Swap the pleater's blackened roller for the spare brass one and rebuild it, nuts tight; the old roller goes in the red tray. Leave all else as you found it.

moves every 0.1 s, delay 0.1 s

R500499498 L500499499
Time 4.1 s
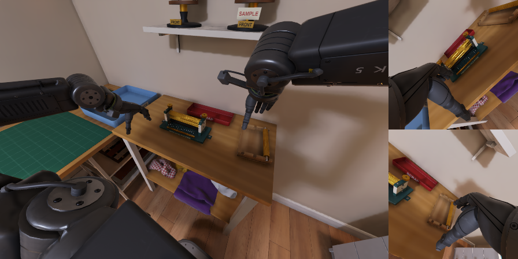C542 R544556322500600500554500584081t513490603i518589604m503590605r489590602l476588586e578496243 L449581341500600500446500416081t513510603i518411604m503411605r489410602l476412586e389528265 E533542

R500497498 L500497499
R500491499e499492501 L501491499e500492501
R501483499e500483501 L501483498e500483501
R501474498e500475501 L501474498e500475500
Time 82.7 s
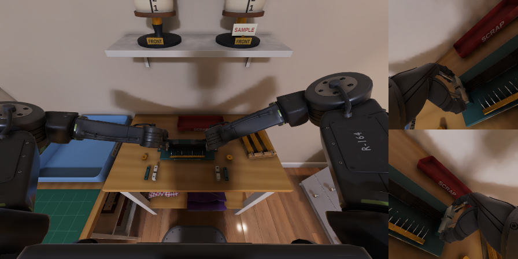C549 R521629337500600500510500599060t513505605i520581606m505574605r492534555l482533550e580542302 L467629337500600500509500400061t512495604i520419605m505426605r492467555l482467550e405551292 E500549

Rt505553479i498472498m499476493 Lt503461491i499521500m500517497r500500497l500500498
Rt500498500i500497499m500508502r500500502l500500501 Lt504456487i499520499m500518496l501500498
R501500500t501496500r500500502 Lt504463490i499518499m500511498r500500498l501499498
Ri500496499 Lt504471494i498516499m500500501r500500498l501499498
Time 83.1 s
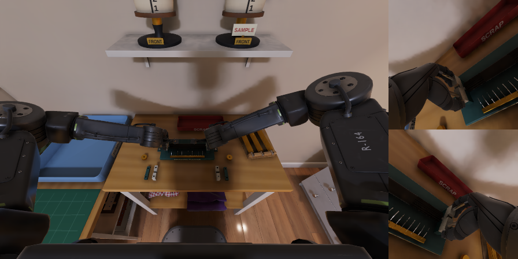C549 R521629337500600499510501599049t512507605i520575606m505562604r492534554l482533549e580542302 L468629337500600499510499400044t511491605i521425606m505443602r492466553l482467548e405551292 E500549

Rt501499499i500496499r500500501 Lt503480497i499511500m500493503r500500498l500500498
R500498499i500496499 L500498500t503490499i499506500m500489503r500500498l500500498
R500491499t501501500i500496500 L500490500t502493500i499504500m500490502r500500498l500500498
R500481499t501502500i499495500 L500481500t502494500i499503500r500499498
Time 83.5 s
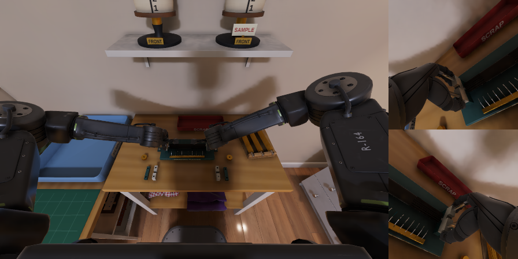C549 R521629337500600500510500599057t513504604i520574604m505572606r492534556l482533550e580542302 L467629336500600499510499400050t512493605i520425606m505435605r492466550l482467545e405551292 E500549

R501472498 L500471499t501494500i500502500m500496500r500499499l500499500
R501467498t501503500e506476494 L501466499t501494500r500499501
R500464498t500503501 L501464499t501495500m500498500r500500502l500500502
R500463499t500504501i500495501 L500463499r500500502
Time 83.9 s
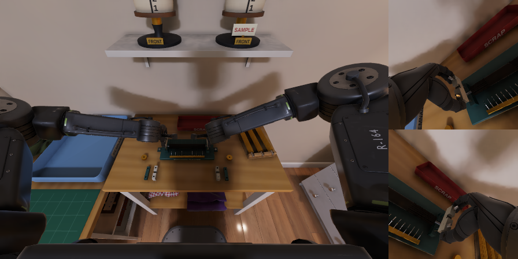C549 R521620337500600500510500599056t513504604i520574605m505572606r492534556l482533550e582537301 L467620336500600500509500400054t513493605i520424605m505430605r492465550l482466545e403548290 E500549

R500463497 L500462498t501491500m500501500e495479494
R500464493t500504500i500494501 L500463494t501487499i499505500m500503499r500500499e495479493
R499473476t500506500m500497499 L502472477i499506500r500499498l500499498e494478492
R499485458t500514500i499492500m500493499r500500498l500500499 L502484458t500492499e493482491
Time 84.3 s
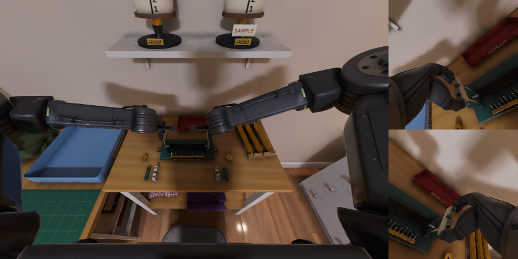C549 R521608335500600500510500599056t513504605i520573606m505572606r492534556l482533550e584529298 L467608335500600500510500400051t513491605i520423605m505431605r492466551l482466546e401541288 E500549

R499502446t501523498i499488499m500490498l501500498e498494499 L502501445500500500500t500495499i500507500m500499500e497486494
R499517443t502523497i499487499m500492498r500500497e486496504 L501517443t500497500i500506501e502494501
R500535451t503517498i499487499m500496499l501500498e479510512 L501536451t501497500m500498500r500500501l501501501e506510507
R500549461t503509500i498489500m500502501r500500498l500500498e471519517 L500549461t501497500i499505500e509526513
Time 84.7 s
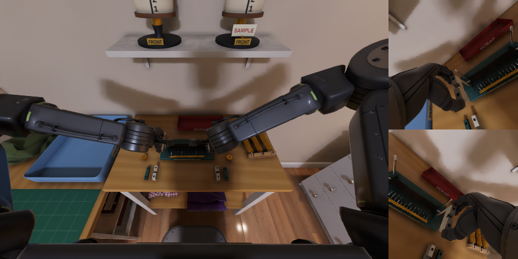C549 R520609318500600501510499599047t512509605i521576605m505562603r492534553l483533548e583525297 L468609318500600501510501400052t512491604i520423605m505431605r492465549l482465544e400536286 E500549

R500557469t503505500i498490500m500504501r500500498l500500498e467530519 L500557468t501497500i499504500m500498501r500501502l500501502e510537513
R500558472t502503500i499491500m500505501r500500498l500500498e470537518 L500557472r500501502e511542513
R500551477t501503500i499492500m500504501r500500498e477541513 L501552477t500497500i500503500r500501502l500500502e508544507
R500543483t500502500i499494500r500501499l500501499e485539509 L501543483
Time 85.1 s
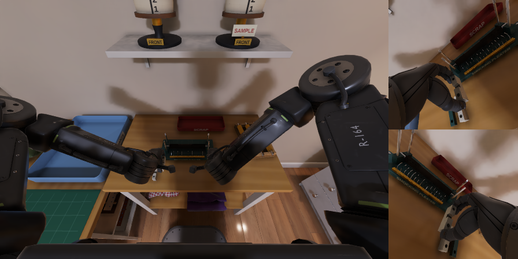C549 R520631306500600500510500599052t514506605i520574605m505567605r492533550l482533545e571538304 L468630306500600500510500400054t513492604i520423605m505429605r492466552l482467547e404551291 E500549

R501532490t500502500m500502500l500501500e490529505 L501532490r500500502
R501523495i500495500m500502500r500501501l500500501 L500522494t500497500l500500501
R501513498i500496500l500500502 L500513498
Rt500505500i500495500m501500500
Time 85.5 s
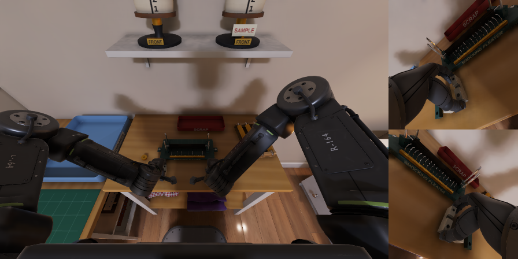C549 R520640304500600500510500599055t513505605i520574605m505569605r492534551l482534546e568546305 L468640304500600500509500400054t512493604i520423605m505429606r492466554l482466548e405558292 E500549

Rt500508500i500494500m500498500
Rr500500499l500500499 Lt501498500
Rt501507500
Rt501505500i499495500m500501500
Rt501504500
Rt500503500i499497500 Lt500498500i500502500
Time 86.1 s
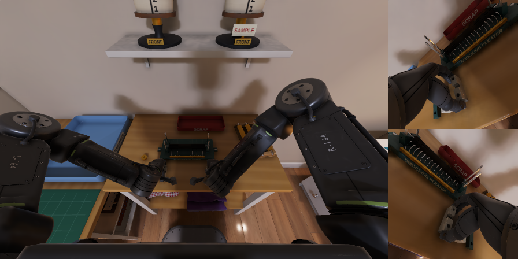C549 R520640304500600500510500599054t513505605i520574605m505568605r492534550l482534546e568547306 L468640304500600500509500400054t513493604i520423605m505429606r492466554l482466548e405559292 E500549

R500499499t500501500i500499500m500499500 L501499499t500499500i500501500
R500497499t500500501i501500500m500499500 L501497499t500501500i500499500m500499500
R500495499t500499500i501501500m500501500 L501495499i500499500m500498500
R501493499t500499500i500502500m500502500 L500494499t500502500i500498500m500497500
R501487499t500498500i500503500m500503500 L500493499t500503500i500497500m500497500
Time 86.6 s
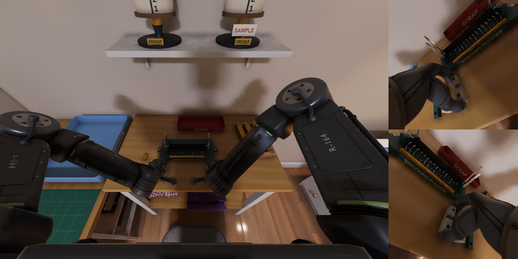C549 R520639304500600500510500599056t513504605i520575605m505568605r492534550l482534546e568546305 L468639304500600500510500400056t513494604i520422605m505428606r492466554l482466548e405558292 E500549

R500480500t500495500i500506500m500508500r500500501l500500501 L500493499t500507500i500495500m500493500
R497469503499499500500t500492500i500507500m500513500r500500502e507471496 L501493499t500509500i500494500m500491500r500500501l500500501
R494461508498499500500t500495500r500500503l500500502e507463493 L501492499i500497500
R486457517496498500500e507458491 L500490499i500501501r500500501e501490500
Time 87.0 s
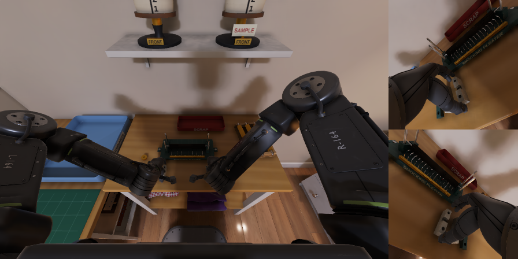C549 R520632305500600500510500600072t513497605i520582605m505579605r492534551l482534546e570538304 L468637304500600500509500400072t513502604i520416605m505419606r492466554l482467549e405557291 E500549

R479457526493497501500e504460489 L500489499l500501501e501488502
R473460534492497501500r500499503l501499502 L500487499e501485502
R470465538491497501500r500500502l501499502 L501487499r500500501e501486502
R467474542491496501500 L501487499e500488501
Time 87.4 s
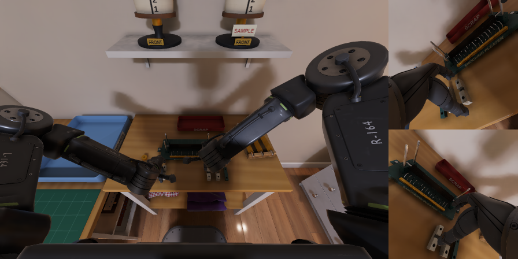C549 R514619313500600493507507599074t513496605i520583605m505583605r492534554l482533548e571527302 L468634304500600500509500400074t513504604i520417606m505417606r492466555l482467550e405554292 E500549

R465483544491496501500r500500501l500500501e486505504 L500488500e500489500
R465491544492496501500e487524510 L500489499
R468496540493497501500e488535512 L500491499
R475499532494498501500 L501493499
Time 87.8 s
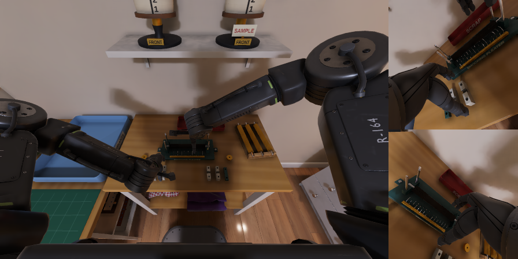C549 R502612327500598482503518598074t513496605i520583605m505583605r492534556l482533550e567527302 L468630304500600500509500400074t513504604i520418606m505417606r492466556l482467550e405549292 E500549

R483501522496498501500 L501495499
R491501512
hold
hold
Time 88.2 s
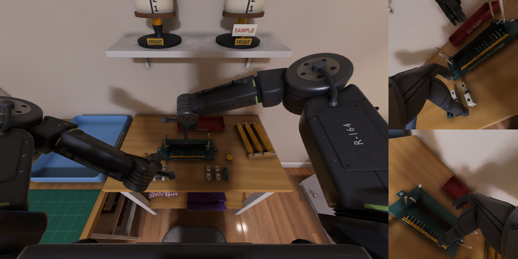C549 R495611336500597476500524597074t513496605i520583605m505583605r492534556l482533550e563534304 L468628304500600500510500400074t513504604i520418606m505417606r492466556l482467550e405548291 E500549

hold
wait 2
R502500499
hold
R502500499
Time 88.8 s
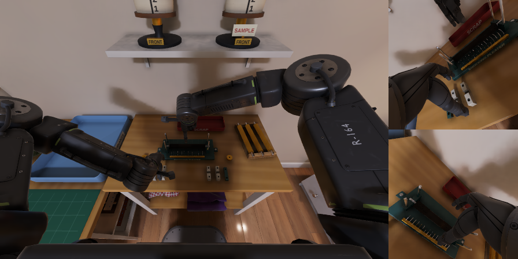C549 R495612337500597476500524597074t513496605i520583605m505583605r492534556l482533550e563534305 L468628304500600500510500400074t513504604i520418606m505417606r492466556l482467550e405548291 E500549

hold
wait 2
R500506499t500504499i500493500m500494500
R500512499t500510499i500488500m500488500
R500517499t500511500i500487500m500488500
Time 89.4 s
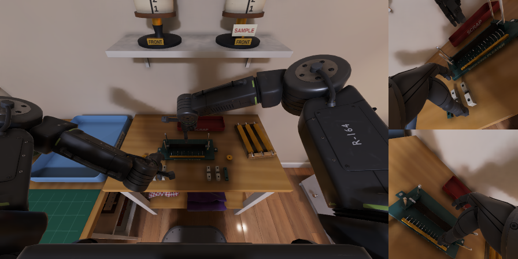C549 R495612337500597476500524597072t513497605i520581605m505581605r492534556l482533550e563535305 L468628304500600500510500400074t513504604i520418606m505417606r492466556l482467550e405548291 E500549

R501518499t500512500i500487500m500488500
R501518499t500511500i500495500m500493500
R501518499t500504500i500495500m500495500e498518503
R500518499500501500500t500503500i500497500m500496500e502522502
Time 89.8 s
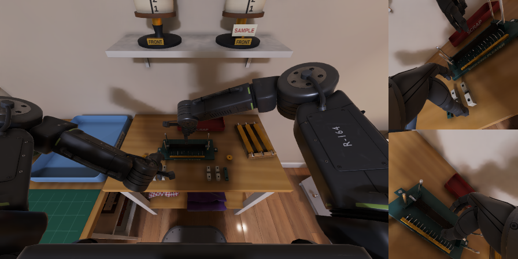C549 R495619337500597476500524597041t513513604i520566605m505566605r492534556l482533550e562540306 L468628304500600500510500400074t513504604i520418606m505417606r492466556l482467550e405548291 E500549

R500519499t500503500i499497500m500498500
R501519499t501521495i499490498m500490497r500500498l500500499
R500519499t500501500i500499500m500499500r499500500l501500500
R500520499t500497501l500500501
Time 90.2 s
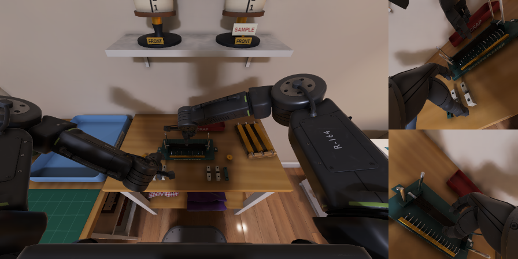C549 R494625337500597476501524597029t513519604i520561605m505561605r492534555l482533550e562545306 L468627304500600500509500400074t513504604i520418606m505417606r492466556l482467550e404548291 E500549

R500521499r500500501l500500501
R501520498
R501518499
R501512499e499514500
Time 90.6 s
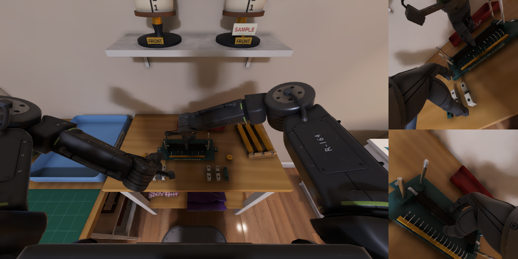C549 R494633337500597476501524597033t513517605i520562605m505562605r492534556l482533550e560551306 L468627304500600500510500400074t513504604i520418606m505417606r492466556l482467550e404548291 E500549

hold
hold
hold
Rt500505500i500497500m500497500
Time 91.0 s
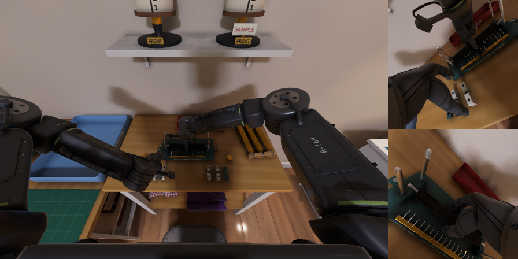C549 R494635337500597476501524597033t513516605i520562605m505562605r492534556l482533550e560553306 L468627304500600500509500400074t513504604i520418606m505417606r492466556l482467550e404548291 E500549

Rt500507500i500495500m500495500
Ri500495500m500495500
Rt500506499i500495500m500495500
Rt500505500i500495500m500495500
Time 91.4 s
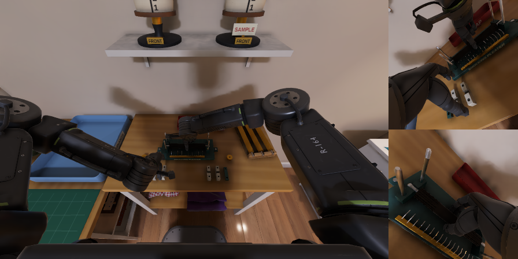C549 R494635337500597476501524597023t513522605i520558605m505558605r492534556l482533550e560553306 L468627304500600500509500400074t513504604i520418606m505417606r492466556l482467550e404548291 E500549

Rt499500500i500495500m500495500
Rt500504499i499498499m500498499r500500499l500500499
Rt501513495i499495498m500495497r500500498l500500498
Rt502521492i499492497m500492496r500500497
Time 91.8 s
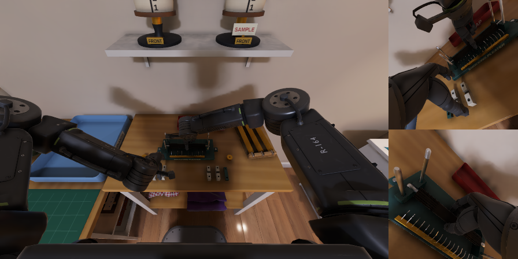C549 R494635337500597476501524597020t513523605i520555606m505555606r492534556l482533550e560553306 L468627304500600500510500400074t513504604i520418606m505417606r492466556l482467550e404548291 E500549

Rt502521492i499491497l501500498
R501497499t502519493i498490497m499490496r500500498l501501498
R501489499r500500498
R501479499r500500498l500500498
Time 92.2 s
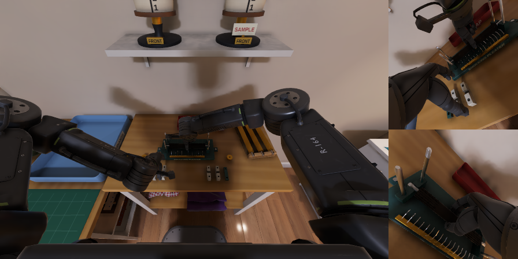C549 R494635337500597476501524597017t513526604i520555605m506555605r492534553l482533548e560553306 L468627304500600500509500400074t513504604i520418606m505417606r492466556l482467550e404548291 E500549

R501467499r500500498l500500498
R500458500
R500454499r500500498l500500498e505475499
R501454500e505474498
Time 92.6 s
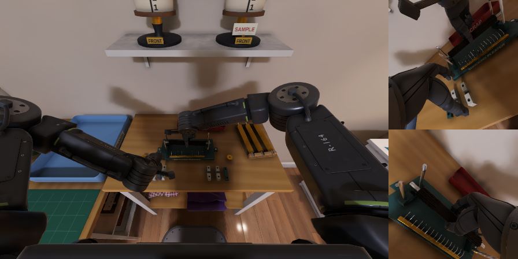C549 R494627337500597476501524597017t513526604i519555605m505555605r492534550l482534545e562548306 L468627304500600500509500400074t513504604i520418606m505417606r492466556l482467550e404548291 E500549

R502454501e506474497
R503457505501500500500t501518494r500501499l500501499e505479497
R510467521504500500500e507484497
R517481538507500500500e508494498
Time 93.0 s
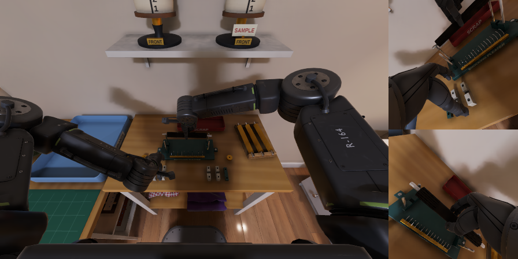C549 R495612338500597476501524597017t513526604i519555605m505555605r492534549l482534544e565540305 L468628304500600500510500400074t513504604i520418606m505417606r492466556l482467550e405548291 E500549

R523495551509500500500r499501499l500501499e506504500
R525507555510500500500e505513501
R526516556510500500500e502520502
R526522555510500500500e497523503
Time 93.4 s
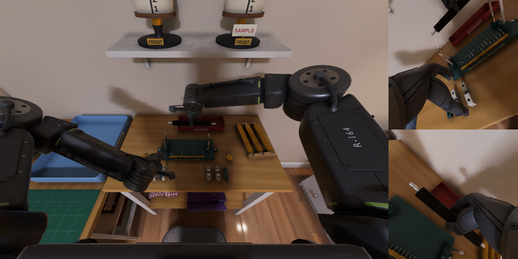C549 R501609353500599485501515599017t513526604i519555605m505555605r491535548l482535543e567540305 L468628304500600500510500400074t513504604i520418606m505417606r492466556l482467550e404548291 E500549

R525527553509500500500e492525503
R523530550509500500500
R519533541508500500500
R514534529506500500500
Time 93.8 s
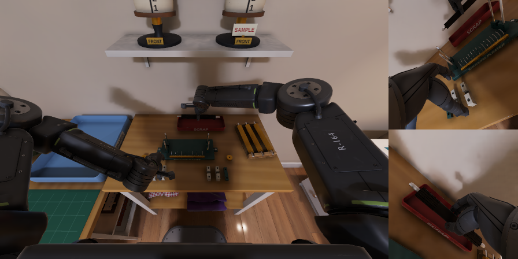C549 R509618372500600494501506600017t513525604i519555605m505555605r491535547l482535543e565548306 L468627304500600500509500400074t513504604i520418606m505417606r492466556l482467550e404548291 E500549

R508529516504500500500
R504521506
hold
R501503498
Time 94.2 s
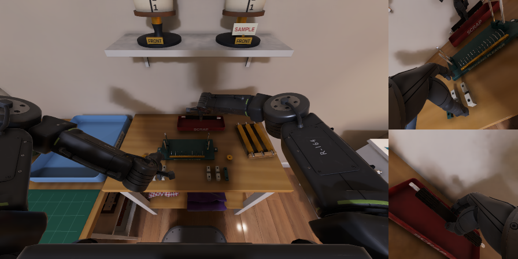C549 R513629381500600499501501600017t513525604i519555605m505555605r491535547l482535543e562557305 L468627304500600500510500400074t513504604i520418606m505417606r492466556l482467550e404548291 E500549

R500499498
hold
hold
hold
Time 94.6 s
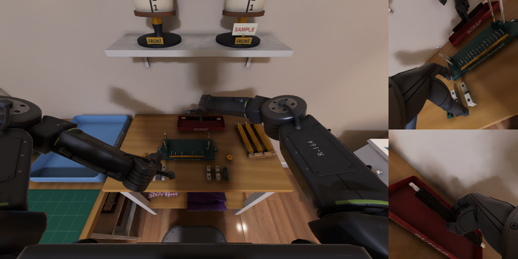C549 R513630381500600500501500600017t513525604i519555605m505555605r491535547l482535543e561558306 L468627304500600500509500400074t513504604i520418606m505417606r492466556l482467550e404548291 E500549

hold
hold
R500496498
hold
hold
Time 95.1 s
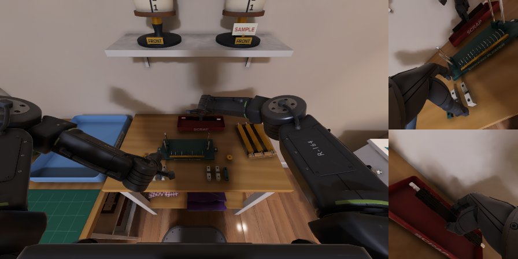C549 R513630381500600500501500600017t513525604i519555605m505555605r491535547l482535543e561558306 L468627304500600500510500400074t513504604i520418606m505417606r492466556l482467550e404548291 E500549

hold
R501503497
R501509497501499500500
R501517497
R501520498
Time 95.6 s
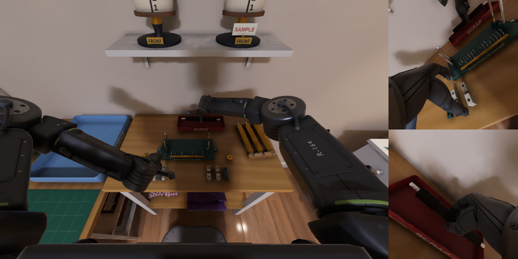C549 R513632380500600500500500600017t513525604i519555605m505555605r491535547l482535543e561559306 L468627304500600500509500400074t513504604i520418606m505417606r492466556l482467550e404548291 E500549

R501518498e490513499
R501514498e491510499
Re493506500
R500502498
